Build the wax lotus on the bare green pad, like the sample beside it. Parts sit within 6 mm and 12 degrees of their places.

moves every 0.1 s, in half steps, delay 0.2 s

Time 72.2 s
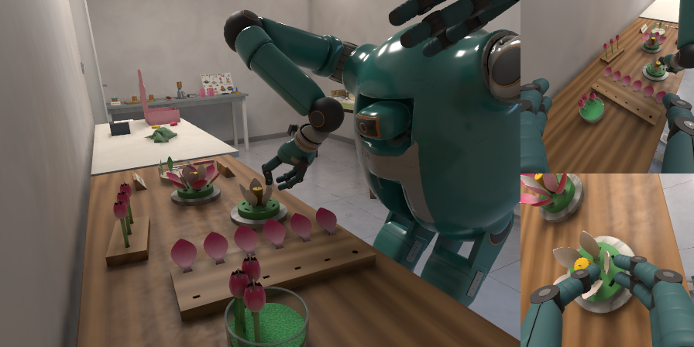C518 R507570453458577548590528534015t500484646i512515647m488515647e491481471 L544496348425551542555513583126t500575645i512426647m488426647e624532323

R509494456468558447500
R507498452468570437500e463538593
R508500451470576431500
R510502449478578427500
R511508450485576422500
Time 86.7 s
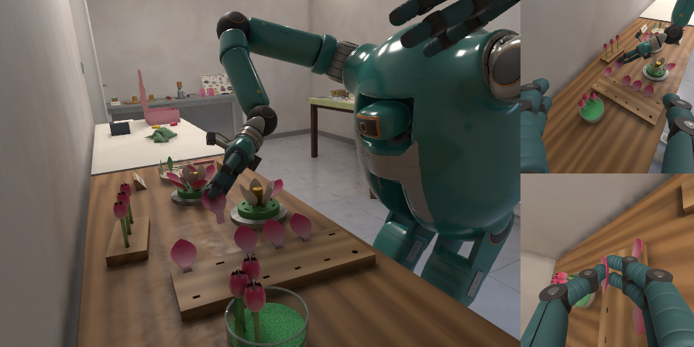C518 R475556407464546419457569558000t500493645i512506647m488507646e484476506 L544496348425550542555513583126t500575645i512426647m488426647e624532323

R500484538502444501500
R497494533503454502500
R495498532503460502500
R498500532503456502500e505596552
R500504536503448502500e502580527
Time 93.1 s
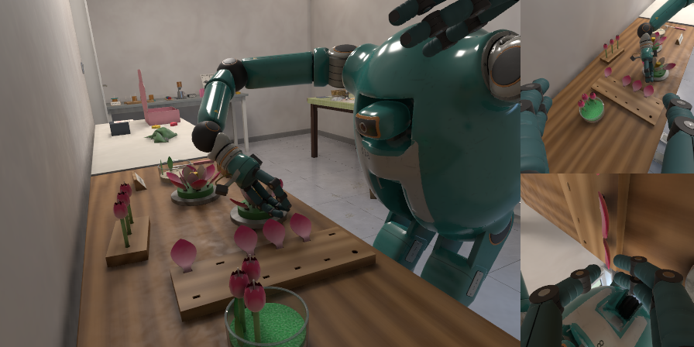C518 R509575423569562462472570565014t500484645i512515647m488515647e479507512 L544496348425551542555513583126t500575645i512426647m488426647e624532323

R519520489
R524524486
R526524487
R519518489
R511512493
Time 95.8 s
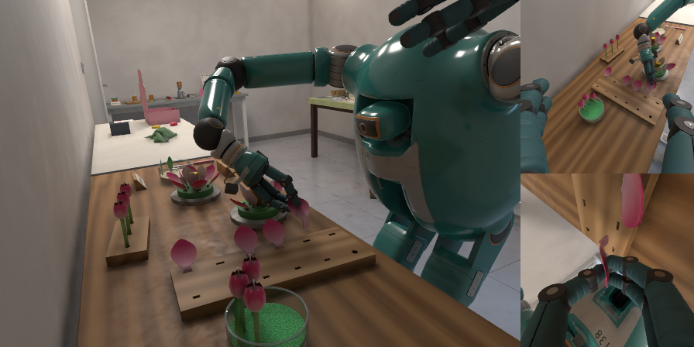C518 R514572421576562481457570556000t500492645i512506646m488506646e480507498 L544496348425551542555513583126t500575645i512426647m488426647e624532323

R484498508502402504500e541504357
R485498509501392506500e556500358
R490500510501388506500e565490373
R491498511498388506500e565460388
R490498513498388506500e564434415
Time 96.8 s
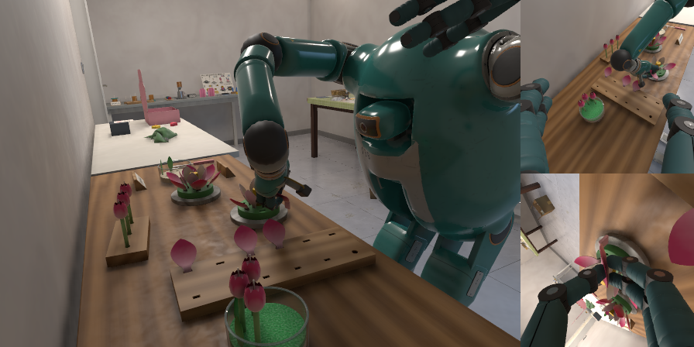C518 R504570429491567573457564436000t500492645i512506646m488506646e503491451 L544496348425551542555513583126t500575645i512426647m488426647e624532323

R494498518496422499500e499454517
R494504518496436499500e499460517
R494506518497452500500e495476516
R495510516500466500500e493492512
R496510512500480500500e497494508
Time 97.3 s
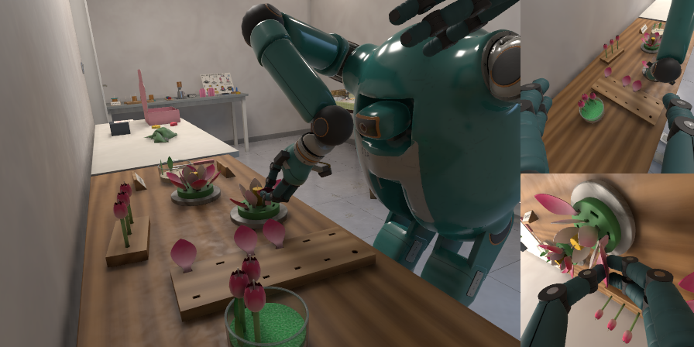C518 R501569433443569544513561422000t500492645i512506646m488506646e503479455 L544496348425550542555513583126t500575645i512426647m488426647e624532323

R498508506e498500503
R499508504e497506500
Re496504502
R500498500500500500500
hold
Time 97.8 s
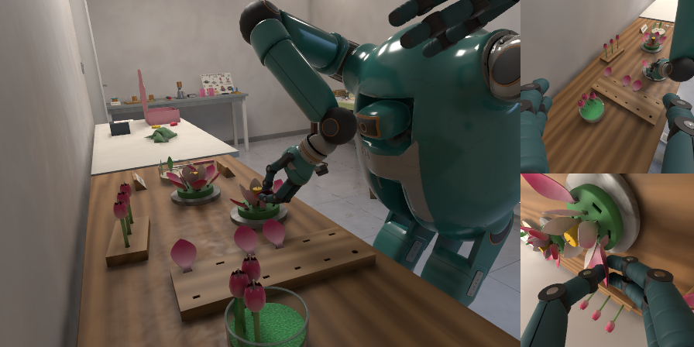C518 R500572435438569537523561424000t500492645i512506646m488506646e502479456 L544496348425551542555513583126t500575645i512426647m488426647e624532323

R500500500
R499502502500498500500
R500506503501494498500
R502508504503494500500
R500508503
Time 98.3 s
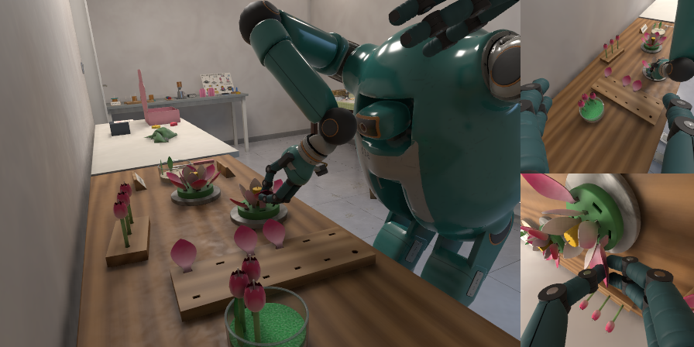C518 R500572436438569536525561425000t500492645i512506646m488506646e502479456 L544496348425551542555513583126t500575645i512426647m488426647e624532323

R500508500500498500500
R500510500
R500512500
R500512500
R500512500
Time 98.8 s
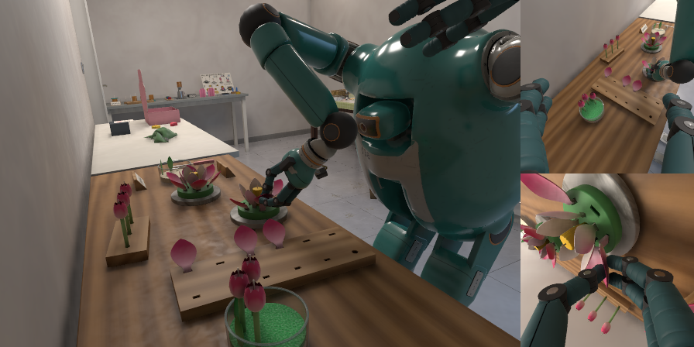C518 R500575436437569535526562426000t500492645i512506646m488506646e502481455 L544496348425551542555513583126t500575645i512426647m488426647e624532323

R500512500
R499508502
R499504502i500497499m500496498
hold
hold
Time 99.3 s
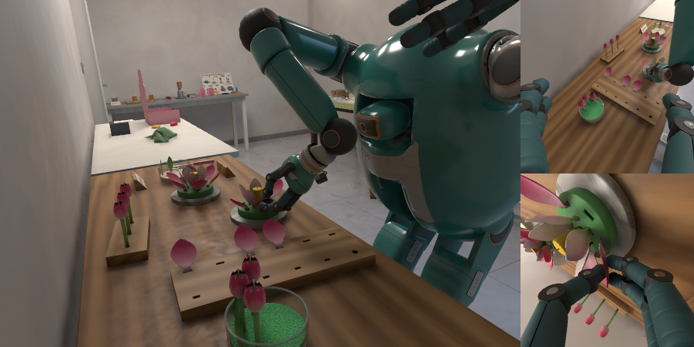C518 R500577436437569535527562426000t500492645i512506646m488506646e501483455 L544496348425551542555513583126t500575645i512426647m488426647e624532323

hold
R501500498t500502499i500498499m500498499
Rt500501500i500499500m500500501
R501500496t500498500i500502500m500502500
Rt500497500i500503500m500503500
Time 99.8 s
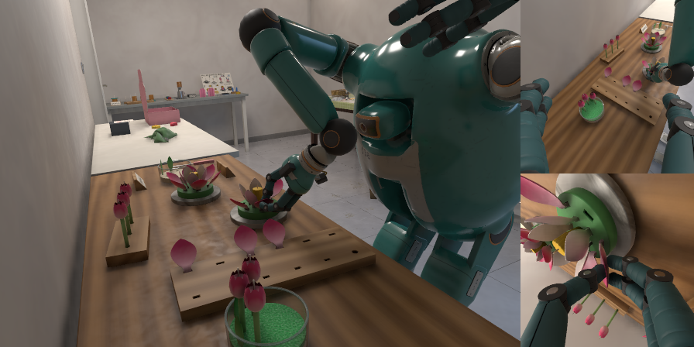C518 R500577436437569535526562426000t500492645i512507646m488507646e502483455 L544496348425551542555513583126t500575645i512426647m488426647e624532323

R501498498t500496500i500504500m500504500
R503496500t500494500i500507500m500507500
R507492498
R511486493
R516480490t500498500
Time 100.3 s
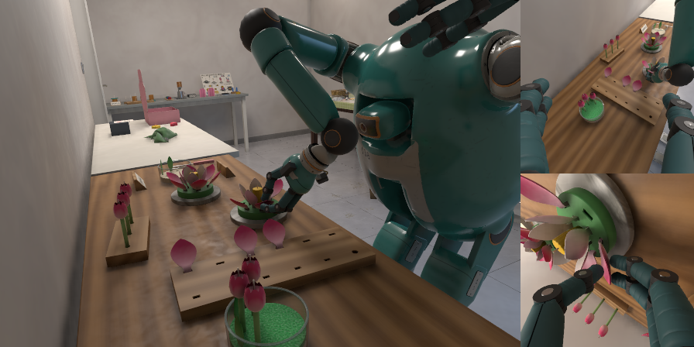C518 R500577435437569535526562426009t500486645i512512646m488512647e502483454 L544496348425551542555513583126t500575645i512426647m488426647e624532323

R518474484496500499500i500501500m500501500
R504474472482498496500m500501500
R481478460465496493500
R454488449443494485500
R436498442422492477500
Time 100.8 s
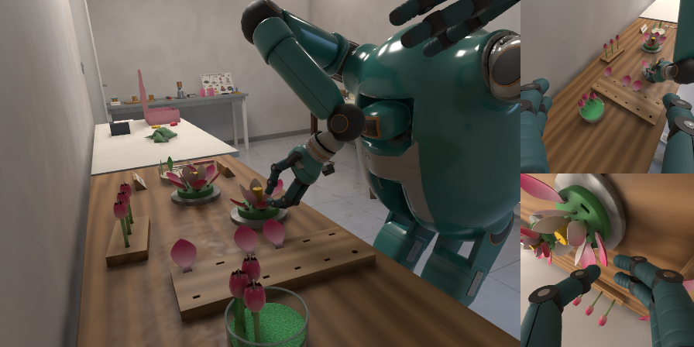C518 R502570429438575525529551419015t500484645i512515647m488515647e501477458 L544496348425550542555513583126t500575645i512426647m488426647e624532323

R436504449411492468500
R446506462407492460500
R462508480410492452500
R477512494416490449500
R491514505432490454500
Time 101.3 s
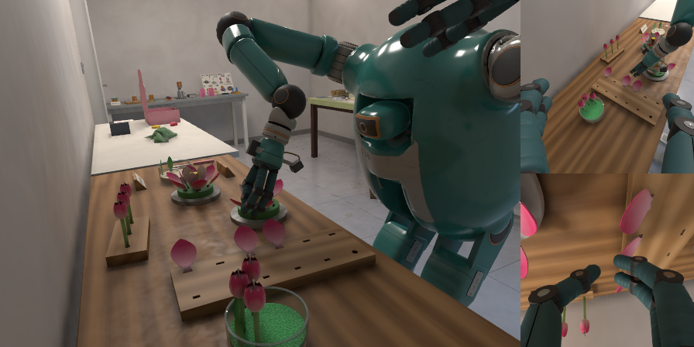C518 R489571416462585464538479410015t500484645i512515647m488516647e485480489 L544496348425550542555513583126t500575645i512426647m488426647e624532323

R500514510452492464500
R502510504470494479500
R500510500486498489500
R501506498
R501502498498500499500
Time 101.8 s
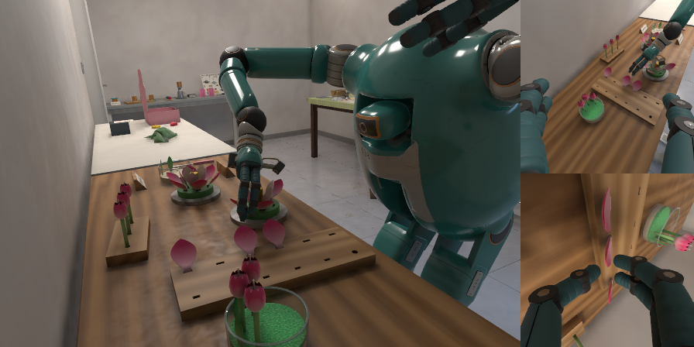C518 R489574416492567427529431434015t500484645i512515647m488516647e481499523 L544496348425551542555513583126t500575645i512426647m488426647e624532323

R500500500
hold
R500502500
R500510490
R499516482
R499524476
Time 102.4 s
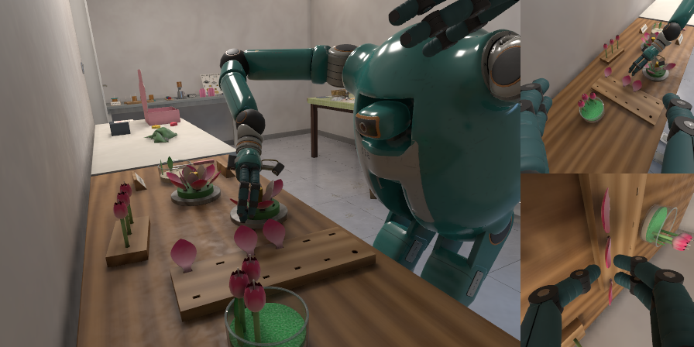C518 R489574415493567426528430434015t500484645i512515647m488516647e481500524 L544496348425551542555513583126t500575645i512426647m488426647e624532323

R497526475
R497524478
R499516482
R499508489
hold
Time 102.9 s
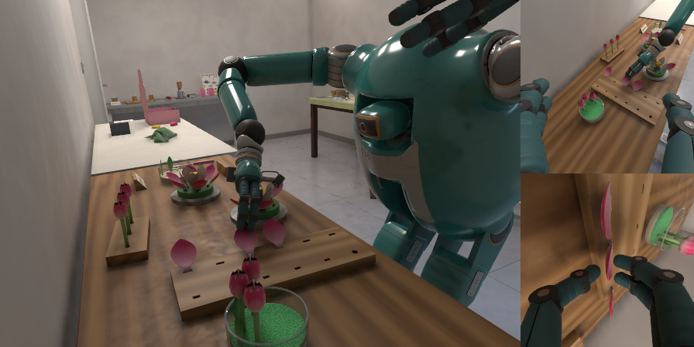C518 R489581409493567426528430434015t500484645i512515647m488516647e480507517 L544496348425551542555513583126t500575645i512426647m488426647e624532323

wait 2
Rt500504500i500495500m500495500
hold
Ri500495500m500495500
Rt500504501i500495500m500495500
Rt500504501i500495500m500495500
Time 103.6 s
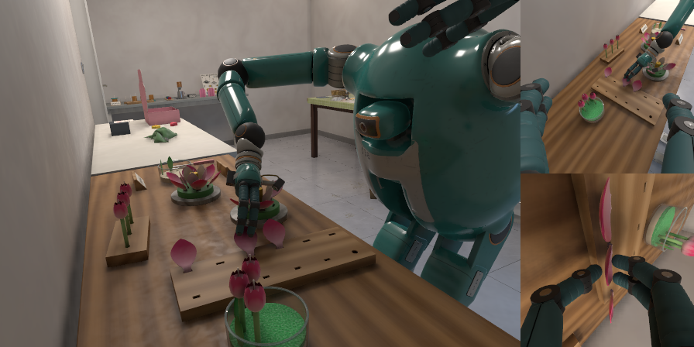C518 R489581408493567426528430434008t500487645i512512647m488512647e480507517 L544496348425551542555513583126t500575645i512426647m488426647e624532323

Rt500504500i500495500m500495500
Rt500502499i500498499m500499499
Rt500505497i500496498m500497498
R500498500t500506497m500496498
R499492502i500495498m500495498
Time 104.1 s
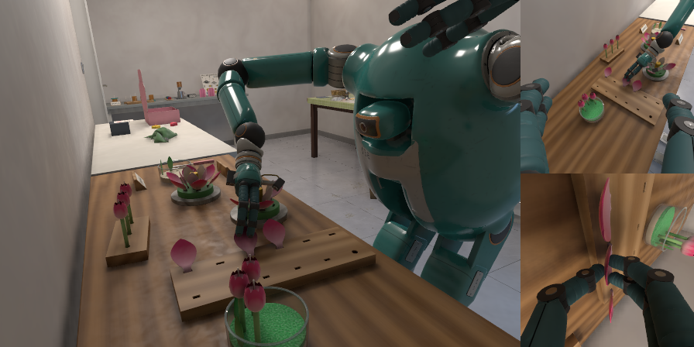C518 R489581408493567426528430434002t500489646i512509647m488509647e480507517 L544496348425551542555513583126t500575645i512426647m488426647e624532323

R499480502e500470497
R500466503e501458498
R502452501501500498500t500506498i500495498e503450500
R502442501
R505432504504506495500
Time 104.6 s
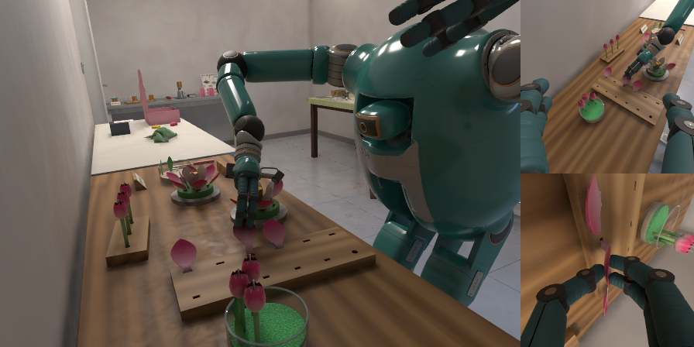C518 R488574409493567426527430434001t500490645i512508647m488508647e480499517 L544496348425551542555513583126t500575645i512426647m488426647e624532323

R513420510510516490500
R525420520518534484500
R535422530526552480500
R546434539530570478500e520420462
R553448546533588478500e525420433 Le503500500
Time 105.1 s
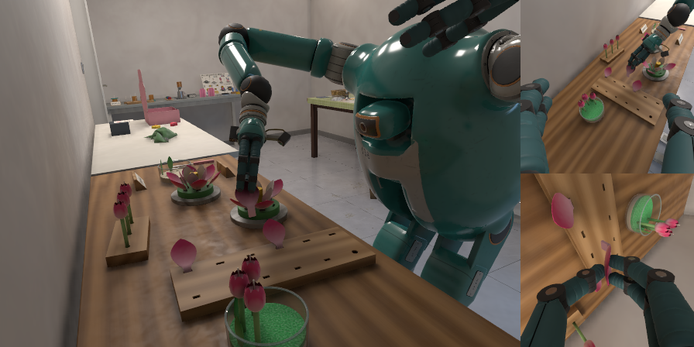C518 R492554413484576437503437422001t500490646i512508647m488508647e484480516 L544496348425551542555513583126t500575645i512426647m488426647e624532323

R556464552532600482500e528428410
R556480555530606491500e533440391
R555490553524606501500e541450380
R555508553521606512500e546466371
R555518553518604522500e552482366
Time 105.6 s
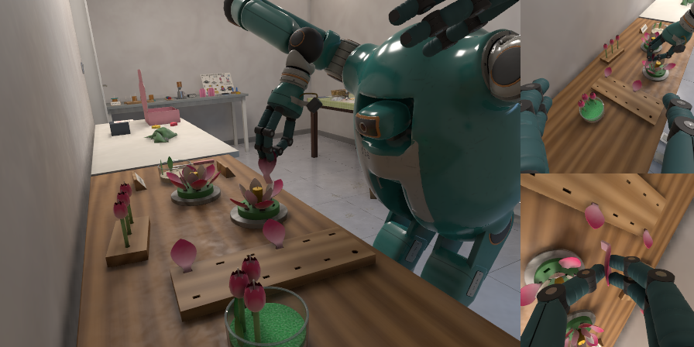C518 R506546428458590487430459442001t500490646i512508647m488508647e492462493 L544496348425551542555513583126t500575645i512426647m488426647e624532323

R553532552516600531500e555504365
R544546550513588536500e552524378
R532558543510574536500
R516564535506554531500
R499566527504534521500
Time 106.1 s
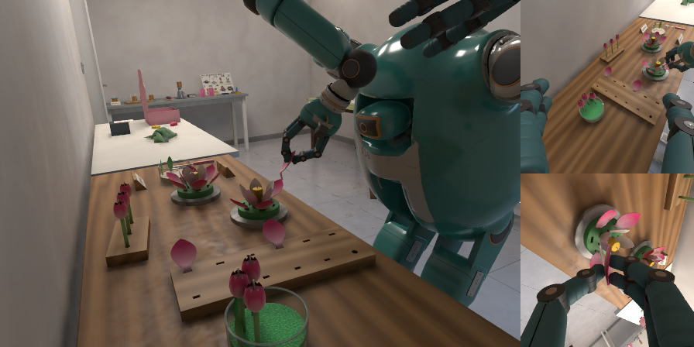C518 R517555443446575539420440505001t500490646i512508647m488508647e506464461 L544496348425551542555513583126t500575645i512426647m488426647e624532323

R488562519501520511500
R481552511499508504500
R479540507
R483530505
R490518503
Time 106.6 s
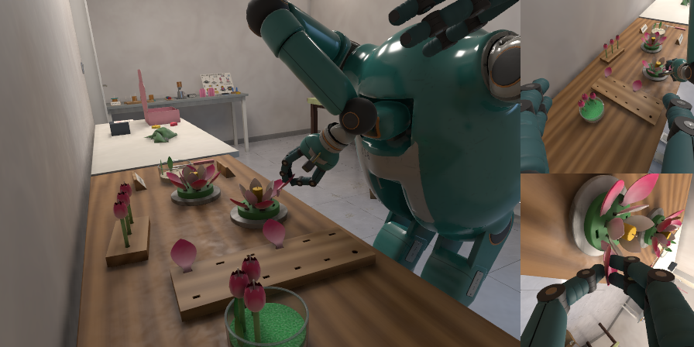C518 R515569448446568550429432517001t500490646i512508647m488508647e506475453 L544496348425551542555513583126t500575645i512426647m488426647e624532323

hold
hold
hold
R497502500498500499500
R494504501496502499500
R494506501
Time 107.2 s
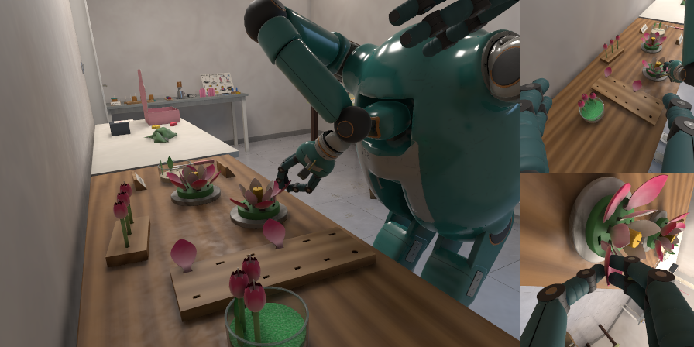C518 R513572448446569549429432517001t500490646i512508647m488508647e504478454 L544496348425551542555513583126t500575645i512426647m488426647e624532323

R498508499
R500510500
R500510500
R500512500
R500514500
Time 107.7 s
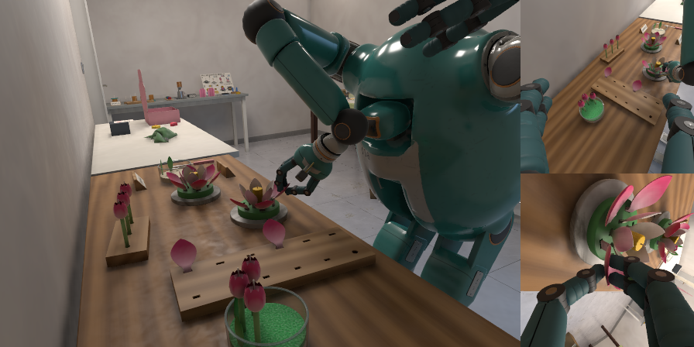C518 R512574448447569548429432519001t500490646i512508647m488508647e504479454 L544496348425551542555513583126t500575645i512426647m488426647e624532323

R500512500
R500510500
R500506500498500499500
hold
hold
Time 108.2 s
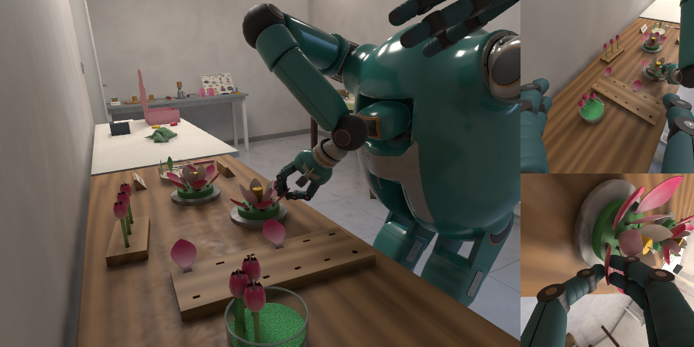C518 R512577448447570548429433519001t500490646i512508647m488508647e503481453 L544496348425551542555513583126t500575645i512426647m488426647e624532323

Rt500504498i500496498m500497499
R501500498t500501500i500499500m500499500
R503500500t500499500i500501500m500501500
R503500500t500498500i500502500m500502500
R503498500t500497500i500503500m500503500
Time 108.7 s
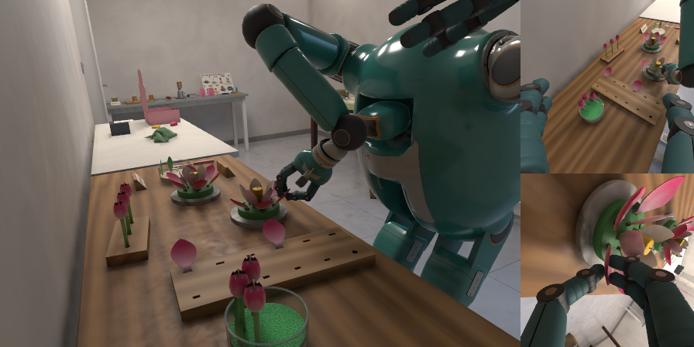C518 R512577448447570548428433519002t500489646i512509647m488509647e503481453 L544496348425551542555513583126t500575645i512426647m488426647e624532323

R502496497t500496500i500505500m500505500
R505492494t500496500i500506500m500505500
R509488492i500504500
R513480487
R515474481497500500500e514476496
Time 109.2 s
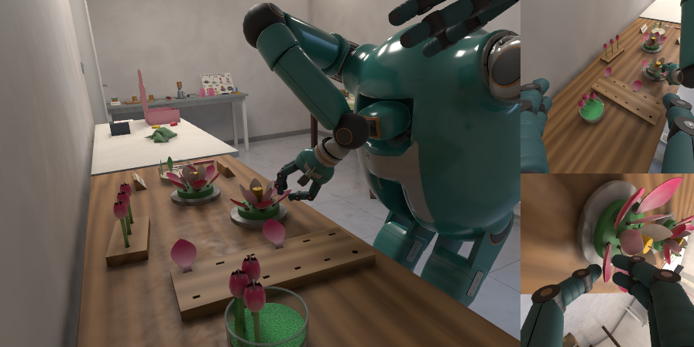C518 R514575447447570548428433519014t500484646i512515647m488514647e504480453 L544496348425551542555513583126t500575645i512426647m488426647e624532323

R509472476485504493500
R497472475470510486500
R477478471450518476500
R464486469433524465500e426468643
R453490466423532455500e425482680
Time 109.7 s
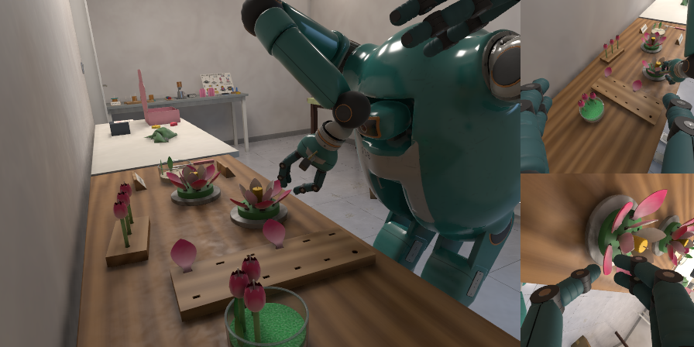C518 R514569440458584535424446537015t500484646i512516647m488515647e499472463 L544496348425550542555513583126t500575645i512426647m488426647e624532323

R452490464422536447500e433516695
R450490460425538436500e446558694
R448492459428538430500e464586678
R450502460436534429500e480602632
R457514461444530433500
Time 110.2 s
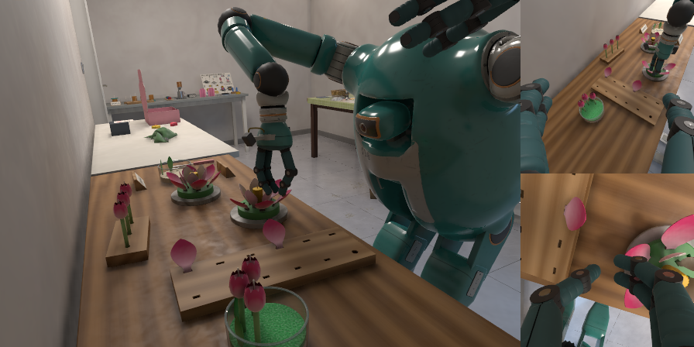C518 R503567429511596475437526573015t500484646i512516647m488515647e483480511 L544496348425550542555513583126t500575645i512426647m488426647e624532323

R467524464458522447500
R478532473473514461500
R493530479485506478500
R501524488495502491500
R504512495
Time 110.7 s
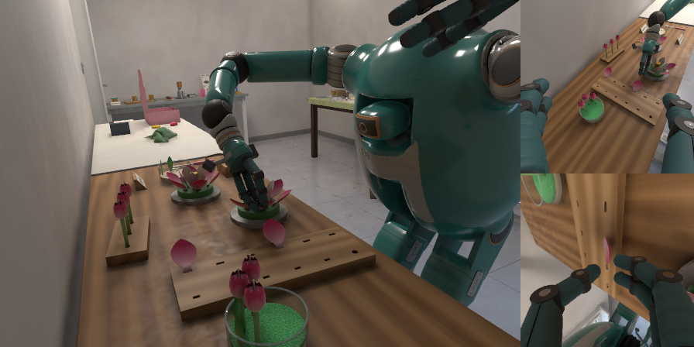C518 R497573420541571443471570565015t500484646i512516647m488515647e481505524 L544496348425551542555513583126t500575645i512426647m488426647e624532323

hold
hold
hold
R506510492500502500500
R510520485
R515528478
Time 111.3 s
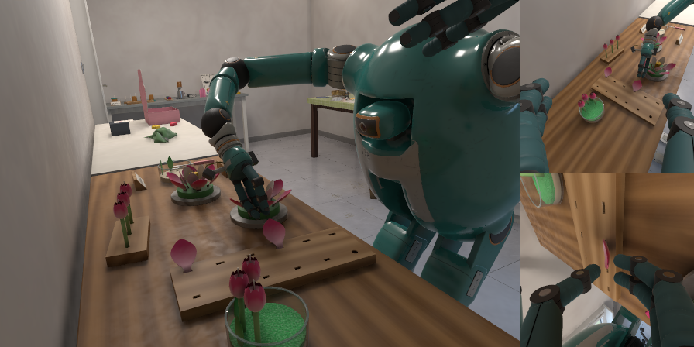C518 R497574419542570442472570565015t500484646i512516647m488515647e481507523 L544496348425551542555513583126t500575645i512426647m488426647e624532323

R515528478
R514524483
R510518487
R503510492
hold
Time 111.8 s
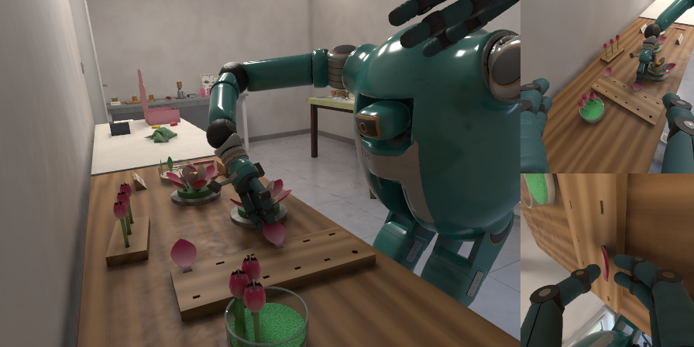C518 R501581415542570442472570565015t500484646i512516647m488515647e480511517 L544496348425551542555513583126t500575645i512426647m488426647e624532323

R500500500
hold
Rt500505500i500495500m500495500
Rt500506500i500494500m500494500
Rt500506500i500494500m500494500
Rt500506499i500493499m500494499
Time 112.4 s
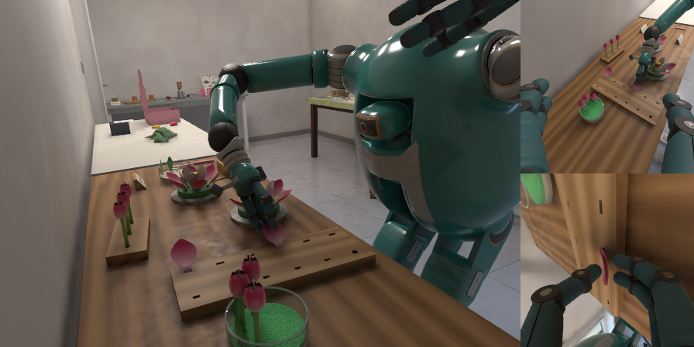C518 R501582414541570442472570565008t500487646i512512647m488512647e480511517 L544496348425551542555513583126t500575645i512426647m488426647e624532323

R500498500t500506500i500494500m500494500
R500494500t500503499i500497499m500498499
R500486500t500505497i500497498m500497498
R500472500m500497498
R500458503t500506497i500495498m500495498
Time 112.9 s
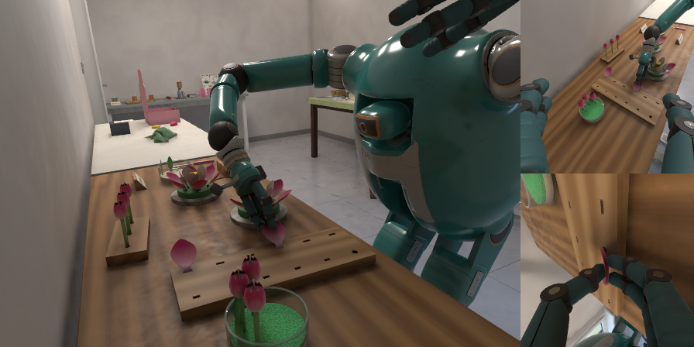C518 R501581414541570442472570565000t500492646i512507647m488507647e480511517 L544496348425551542555513583126t500575645i512426647m488426647e624532323

R500442503e501460508
R500430500t500505499e503454510
R500426503m500496499e504456514
R499428512e507460521
R496438535e512460537
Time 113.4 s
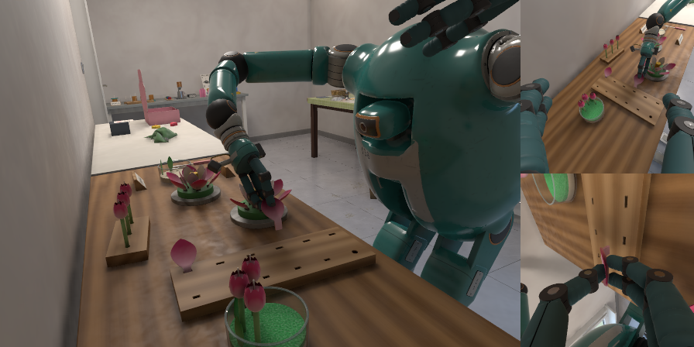C518 R501564414541570442473570566000t500493645i512507646m488507646e481500520 L544496348425550542555513583126t500575645i512426647m488426647e624532323

R489452560503502500500e519466560
R483476593506504502500
R478494618508506503500
R475504635509506502500
R473508641509506502500
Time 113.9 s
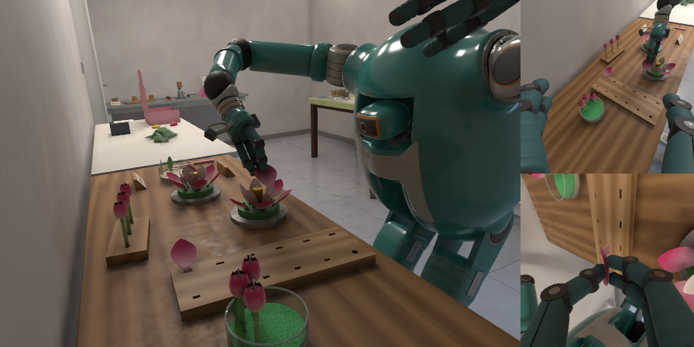C518 R497554434538573443474568569000t500493646i512507647m488507647e487492538 L544496348425550542555513583126t500575645i512426647m488426647e624532323

R473510641509506502500
R474512637509506502500
R477520617509506502500
R483530593507504501500
R490540555504502501500
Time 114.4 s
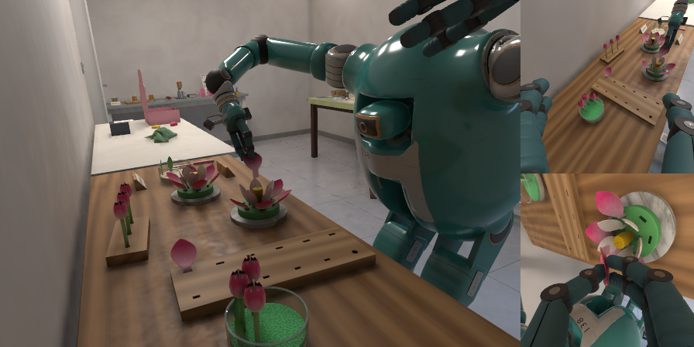C518 R490557467534577446477562575000t500493646i512507647m488507647e502489560 L544496348425550542555513583126t500575645i512426647m488426647e624532323

R495546522504502501500
R501548496
R504544482e478510483
R505534481
R501522486
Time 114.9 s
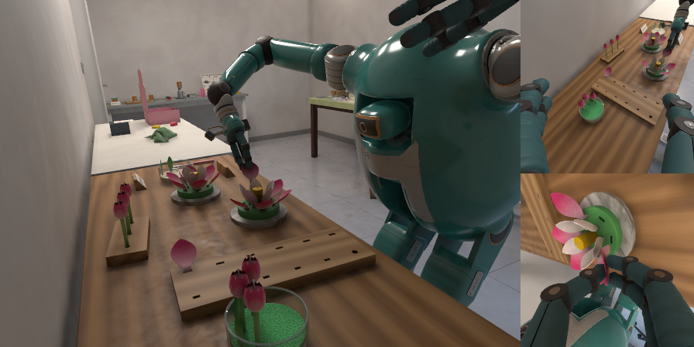C518 R489569476532579448478560577000t500493646i512507647m488507647e505490564 L544496348425551542555513583126t500575645i512426647m488426647e624532323

R502512494
R501504498
hold
hold
R500504497496500499500
R498508496493500499500
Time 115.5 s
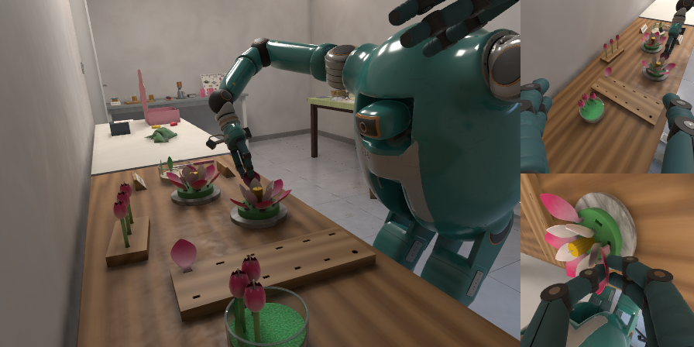C518 R489572474532579448478559577000t500493646i512507647m488507647e503491562 L544496348425551542555513583126t500575645i512426647m488426647e624532323

R500508497
R500506500
R500508500
R500510500
R500512500
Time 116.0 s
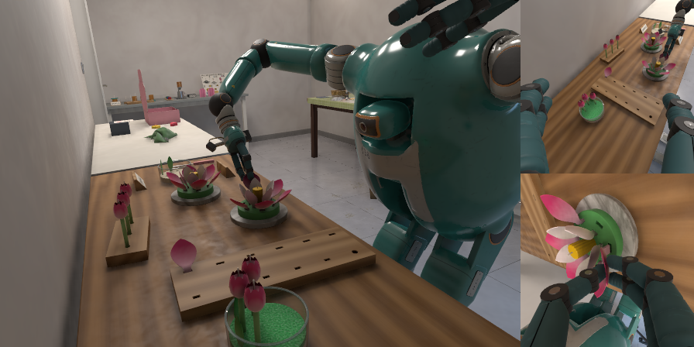C518 R489574473532578446478562575000t500493646i512507647m488507647e503493562 L544496348425551542555513583126t500575645i512426647m488426647e624532323

R500512500
R498512499
R500510497
R501506498
hold
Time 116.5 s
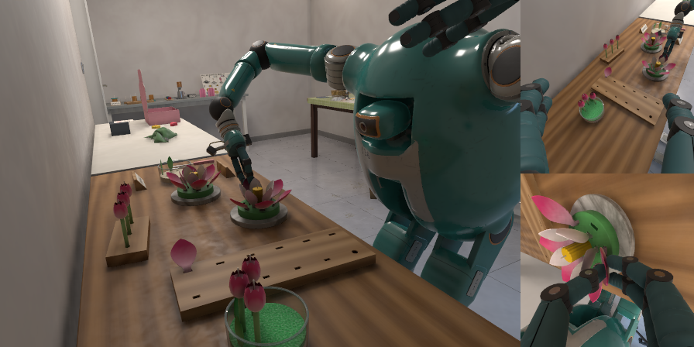C518 R489577473532578446478562575000t500493646i512507647m488507647e502494561 L544496348425551542555513583126t500575645i512426647m488426647e624532323

hold
hold
R499500502t500503498i500498499m500498499
Rt500500499i500499500m500499500
R500500503t500498500i500502500m500502500
R500500503t500497500i500503500m500503500
